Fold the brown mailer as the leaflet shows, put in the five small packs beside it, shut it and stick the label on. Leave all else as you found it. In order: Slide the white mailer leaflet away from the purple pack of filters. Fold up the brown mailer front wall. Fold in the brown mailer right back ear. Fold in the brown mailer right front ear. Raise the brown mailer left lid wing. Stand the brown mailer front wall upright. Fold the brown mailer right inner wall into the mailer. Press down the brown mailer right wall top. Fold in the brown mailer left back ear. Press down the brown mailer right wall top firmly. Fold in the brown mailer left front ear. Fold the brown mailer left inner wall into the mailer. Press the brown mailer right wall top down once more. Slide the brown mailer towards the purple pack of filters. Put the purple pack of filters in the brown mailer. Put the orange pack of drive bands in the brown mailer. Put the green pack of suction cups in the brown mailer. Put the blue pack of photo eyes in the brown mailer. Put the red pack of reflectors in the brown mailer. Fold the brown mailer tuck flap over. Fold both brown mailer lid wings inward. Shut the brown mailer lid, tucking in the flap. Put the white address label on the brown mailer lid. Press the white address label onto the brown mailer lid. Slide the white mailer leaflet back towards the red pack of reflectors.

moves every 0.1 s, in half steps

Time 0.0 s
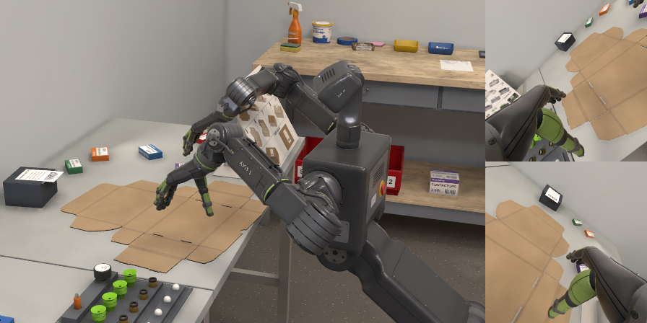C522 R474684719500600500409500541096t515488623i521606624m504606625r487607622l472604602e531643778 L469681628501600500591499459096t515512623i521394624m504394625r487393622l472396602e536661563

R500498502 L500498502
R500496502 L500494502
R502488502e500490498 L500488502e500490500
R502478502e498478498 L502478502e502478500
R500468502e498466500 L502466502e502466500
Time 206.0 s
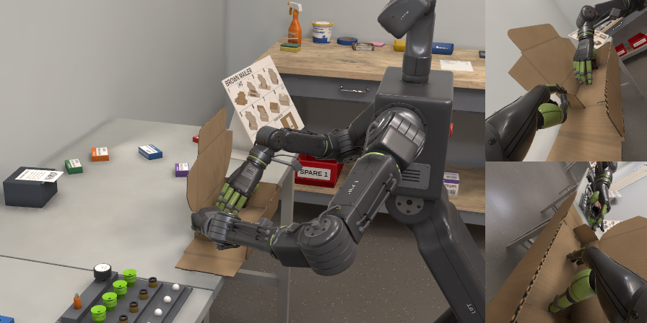C522 R498714690467594512463499407096t516493625i521607624m504606625r487607622l472605602e580686749 L483706636487587547524549416000t533422594i529390621m505460564r490462559l478463554e540658538

R502498508t502492497i500505497
R503496510t503491497i500503498
R505494511t503491497i500499500
R506494513
R503496512t500494498 Li499521505
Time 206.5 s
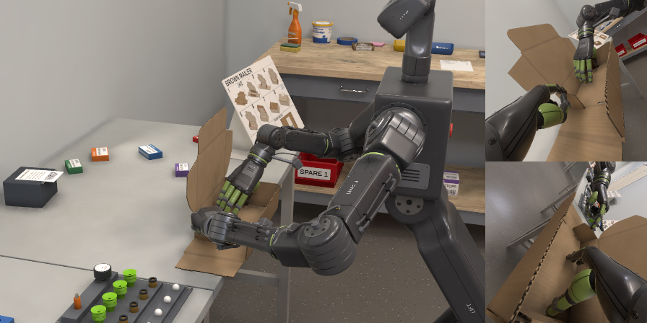C522 R499713691468594512462499407096t519488623i521603625m504606625r487607622l472605602e580685750 L483706636487587548524549416000t533422594i529390621m505460564r490462559l478463554e540658538

R503496512
R503496512t498494498i500503499
Rt497494497
Rt495492497
hold
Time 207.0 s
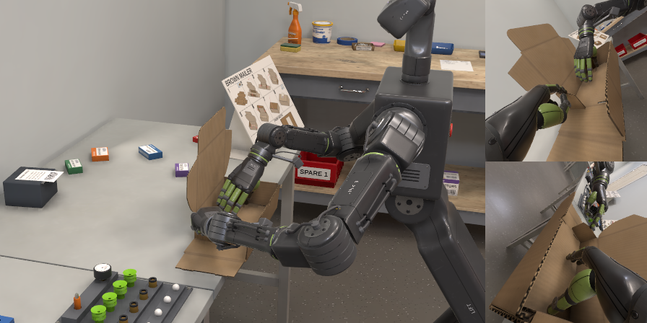C522 R499713692468594512462498407096t518489624i521603625m504606625r487607622l472605602e581685751 L483706636487587548524549416000t533422594i529390621m505460564r490462559l478463554e540658538

Rt495492496
Rt496492496
Rt497491496 Li498520506
hold
Rt498491496
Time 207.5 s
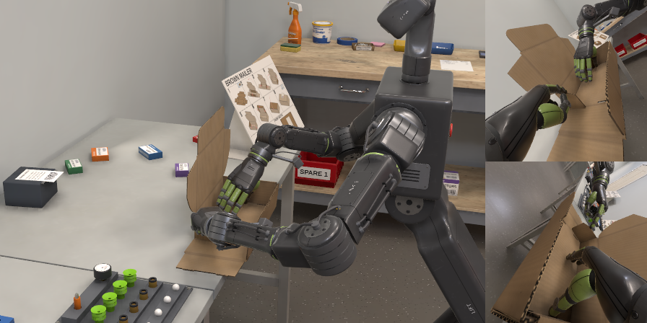C522 R499713692468594512462498407096t515489623i521604625m504606625r487607622l472605602e581685751 L483706636487587548524549416000t533422594i529389621m505460564r490462559l478463554e540658538

Li498520505
Li498521505
R502502506t499491496
R502504508
R502506508t500493496 Li498520505
Rt500494497
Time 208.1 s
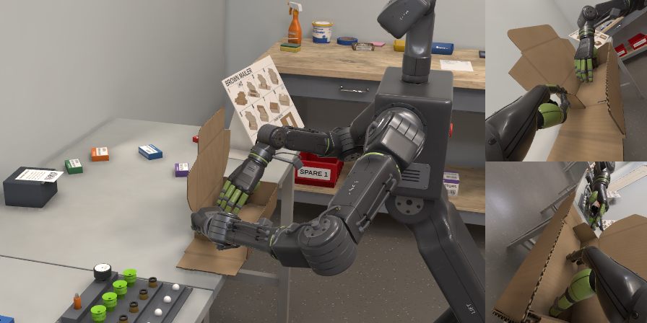C522 R499714692467594511462498407096t514490623i521604625m504606625r487607622l472605602e582685751 L483706636487587548524549417000t533422594i529390622m505460564r490462559l478463554e540658538

R501502504t501495497 Li498519504
R499500498i500502499
R498498492
R497496490i500503499 Li498520505
R498496492i501505498
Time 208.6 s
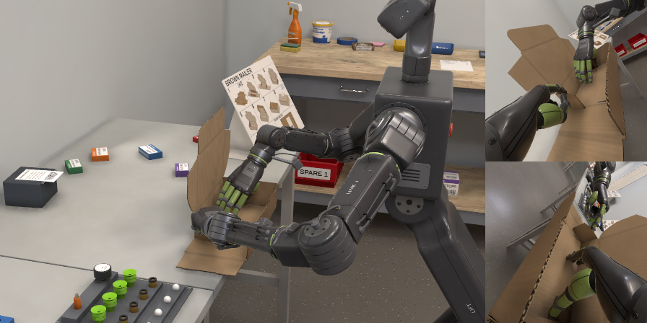C522 R498713691468594512462499407096t515486621i521604625m504606625r487607622l472605602e580685750 L483706636487587548524549416000t533422594i528390621m505460564r490462559l478463554e540658538

hold
Ri500502499
Ri500502499 Li499520505
hold
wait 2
R505496503 Li498521505
